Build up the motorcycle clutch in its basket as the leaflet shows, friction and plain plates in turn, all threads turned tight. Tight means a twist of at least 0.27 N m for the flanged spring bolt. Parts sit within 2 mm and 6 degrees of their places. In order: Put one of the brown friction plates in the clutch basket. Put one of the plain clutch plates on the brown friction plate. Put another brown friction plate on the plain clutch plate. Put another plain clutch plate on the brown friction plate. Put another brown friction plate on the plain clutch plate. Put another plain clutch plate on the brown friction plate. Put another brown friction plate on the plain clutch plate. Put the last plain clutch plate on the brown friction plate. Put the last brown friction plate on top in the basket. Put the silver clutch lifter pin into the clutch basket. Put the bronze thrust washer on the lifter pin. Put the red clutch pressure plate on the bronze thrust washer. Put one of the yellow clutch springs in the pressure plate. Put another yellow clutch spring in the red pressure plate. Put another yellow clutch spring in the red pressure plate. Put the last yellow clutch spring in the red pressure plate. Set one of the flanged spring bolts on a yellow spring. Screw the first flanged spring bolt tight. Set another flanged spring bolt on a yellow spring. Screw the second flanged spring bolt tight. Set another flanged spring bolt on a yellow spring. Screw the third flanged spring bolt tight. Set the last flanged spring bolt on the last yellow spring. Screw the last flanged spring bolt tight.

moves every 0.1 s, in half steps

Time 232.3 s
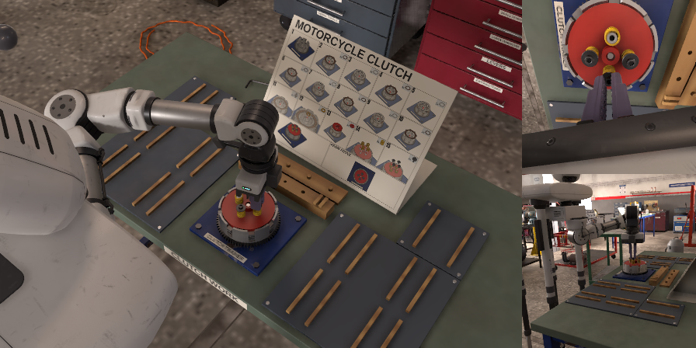C549 R496734431500600499545501589008e410689450

R498504501501614502500e497496499
R498504501501614502500e500498500
R498504501501614502500e501506502
R498504501501614502500e500500500
R498504501501614502500
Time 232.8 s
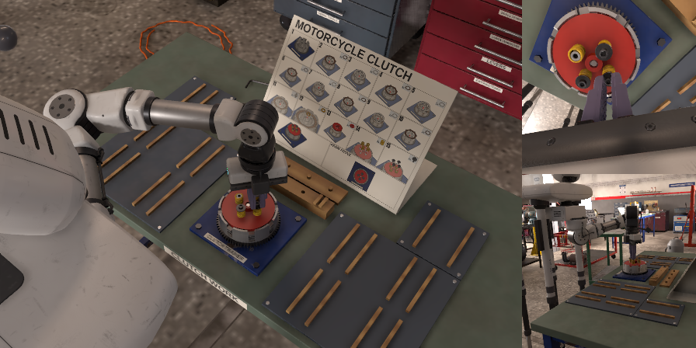C549 R496734430500600499600500507008e410689450

R498504501500612500500e496494497
R498504501500614500500
R498504501501614502500e502496499
R498504501501614502500e502496499
R500504500501614502500
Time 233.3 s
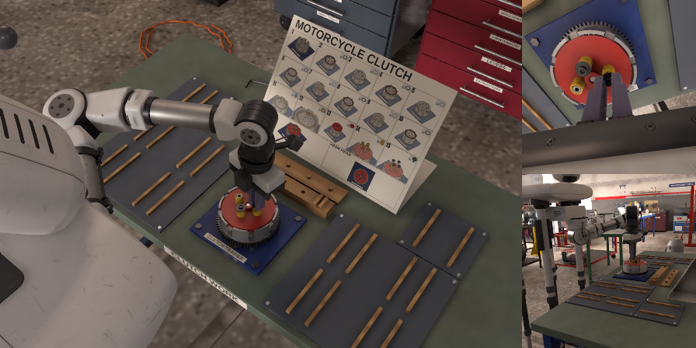C549 R496734430500600499559499419008e409689450

R500504500500614500500
R500504500498606501510
R500504500498568501505
hold
R500504500500506500500
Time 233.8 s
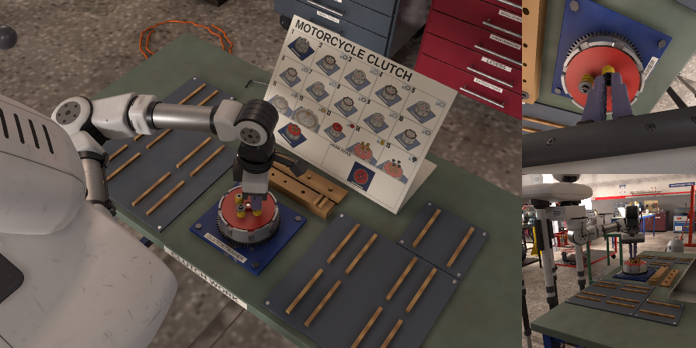C549 R496734431500600499492499400008e411696452

hold
hold
R500500500
R500498500
R500494500500492500500
R500494500500454500500
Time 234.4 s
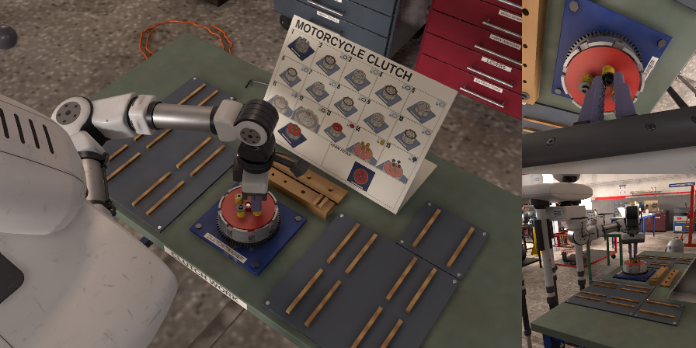C549 R496734431500600499493499400013e411696452

R500498500500412500500
R500500500500390500500e489454488
R500500500500386500500
R500498500500386500500
R500500500500386500500
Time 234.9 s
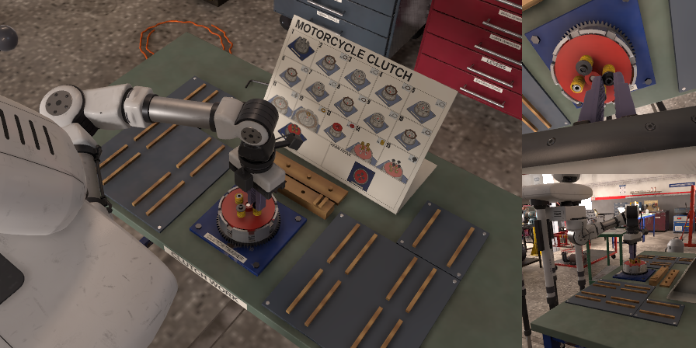C549 R496733430500600499575500434013e409685449

R501500502502384499500
R500500500500384500500
R500498500499386498500e497476490
R500500500499386498500e496484493
R500500500500386500500e500500500
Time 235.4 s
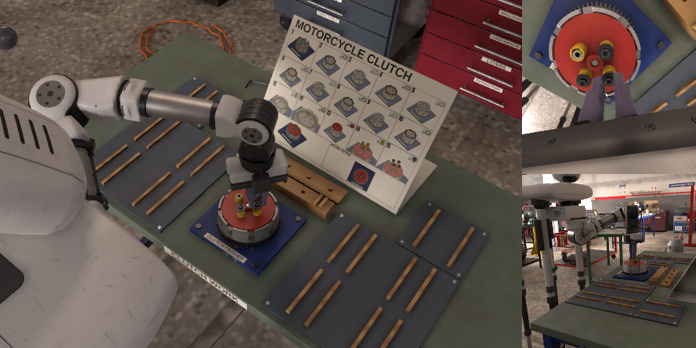C549 R496733431500600499595500533013e408676446

R500500500500386500500e501494497
R500500500500386500500e501504502
R500500500500386500500e498502501
R500500500502386499500e499508503
R500500500502386499500e499496498
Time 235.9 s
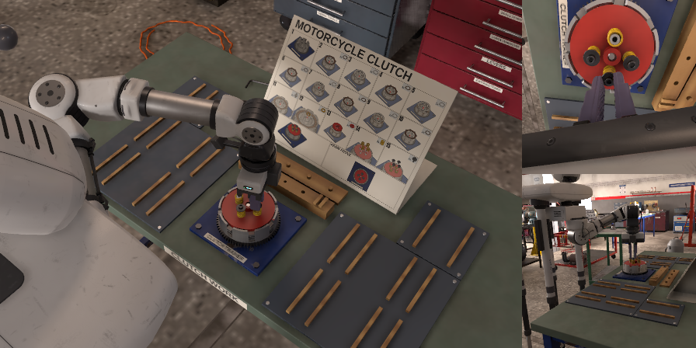C549 R496733431500600499520501598013e408677446

R500500500500386500500e500500500
R500500500500384500500e497496499
R500500500500386500500e501502502
R500500500500386500500e499494498
R500500500500386500500e500500500
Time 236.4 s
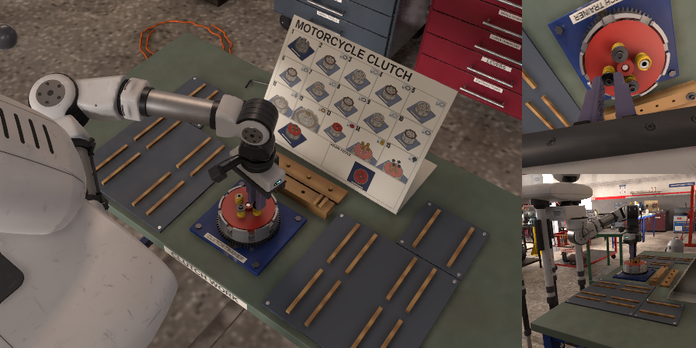C549 R496733431499600499425500567013e408676446

R500500500502384499500e499506503
R500500500502386499500e498502501
R500500500500386500500e500500500
R500500500500386500500e499496498
R502500499500386500500e498500501
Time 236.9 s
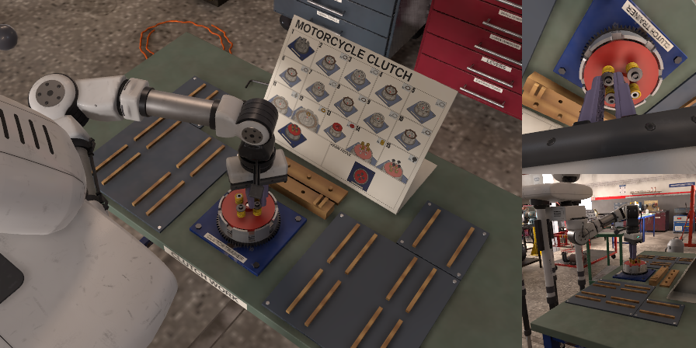C549 R496733431500600499405499469013e408676446

R500500500500386500500e499496498
R500500500500392500500
R500500500500430500500
hold
hold
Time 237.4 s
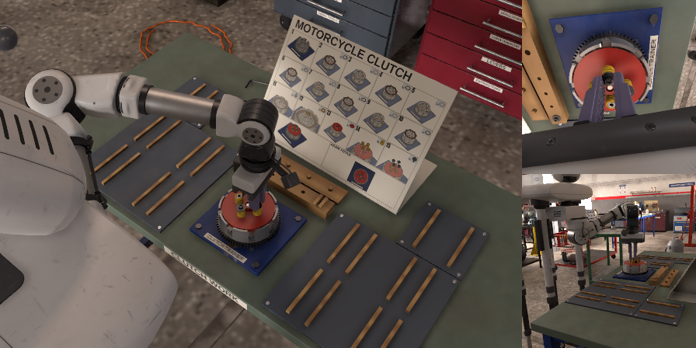C549 R496733430499600499450499414013e408672444

hold
R500500500500500500487
hold
hold
hold
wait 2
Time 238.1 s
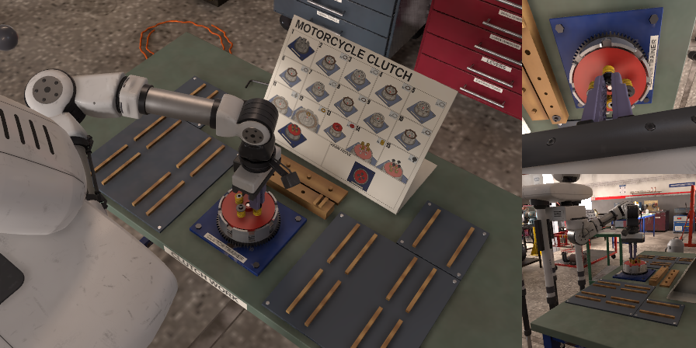C549 R496733431499600499450499414008e408672444

R500500500500526500500
R500500500500570500500e501534515
R500500500500602500500
R500500500500612500500e506554521
R500500500500614500500
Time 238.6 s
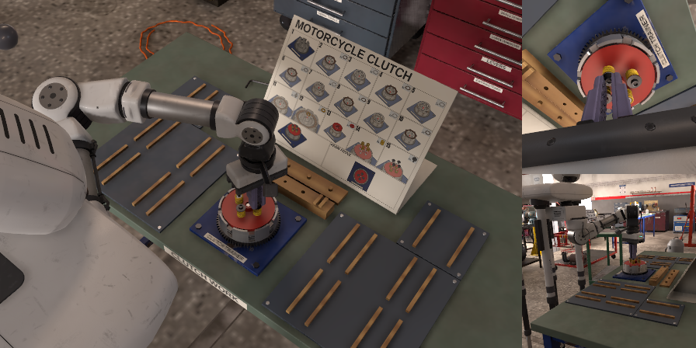C549 R496733431499600499408499461008e408681448

R500500500500614500500
R500502500500614500500
R500500500500614500500e502514504
R500502500498614501500
R500500500500614500500e500502500
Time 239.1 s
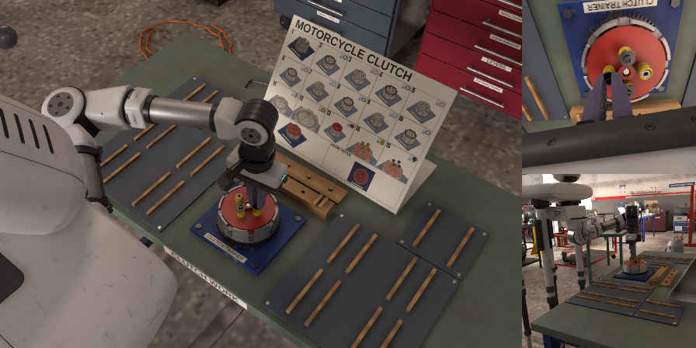C549 R496733431500600499420500559008e410689450

R500500500500614500500e500502500
R499502498500614500500e500500500
R500502500501616502500e501502502
R500502500501616502500e500496500
R500500500500614500500e499496498
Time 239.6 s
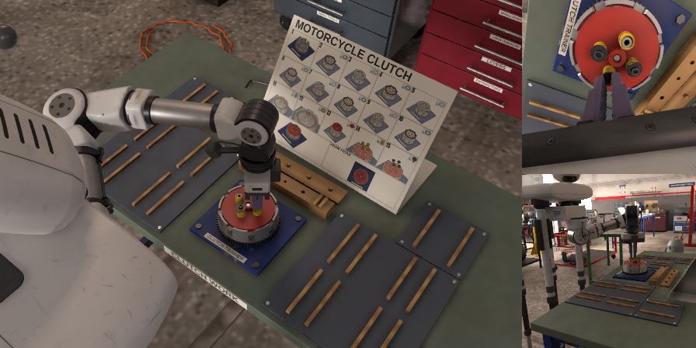C549 R496733431500600499511501599008e410689450

R500500500500614500500e501508502
R500500500500614500500e502498499
R500502500500614500500
R500502500500614500500e499496498
R500502500501616502500e500498500
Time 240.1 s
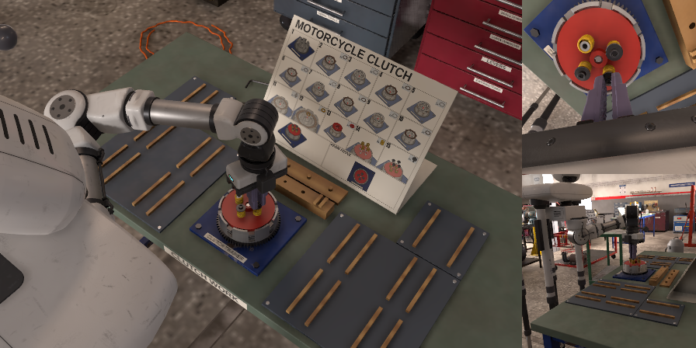C549 R496733431500600499591500541008e410689450

R500500500501616502500e499490498
R500500500500614500500e500500500
R500500500498614501500e501504502
R500500500500614500500e500500500
R500502500500614500500e501508502
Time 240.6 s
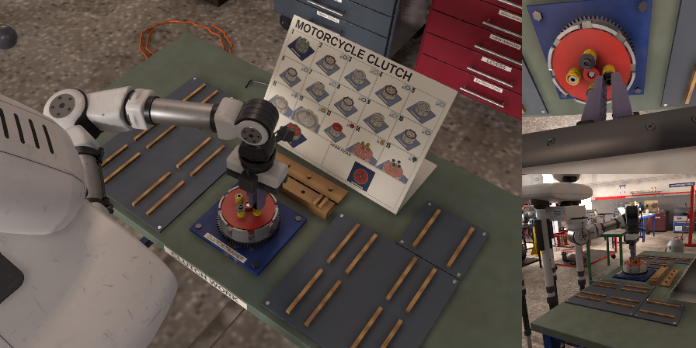C549 R496733431500600499581500442008e410689450

R500502500500614500500e499496498
R500502500500616500500
R500502500500616500500
R500502500500590500510
R500500500500544500505
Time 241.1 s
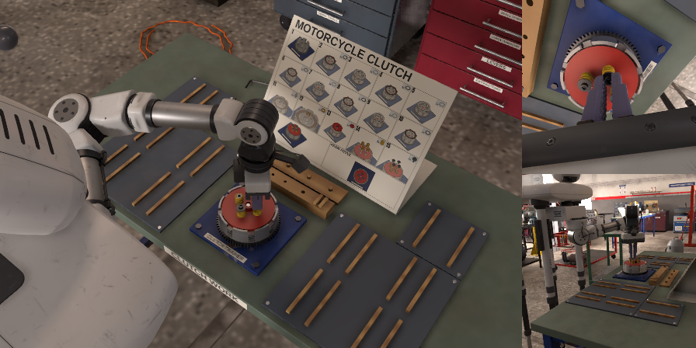C549 R496733431500600499497499400008e411694452

R500500500500512500500
hold
hold
hold
hold
hold
